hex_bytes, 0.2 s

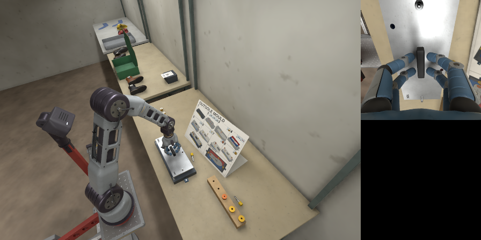R -156 950 709, 0 100 -1, 91 0 42, 24, tips 18 -20 147, 18 20 146, -18 19 146, -18 -20 146. Base. Camera 1035, -8 69 72, 99 11 0

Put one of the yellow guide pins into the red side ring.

7FF8026F8800800800CFD800800800800800800800800800800800800800800800
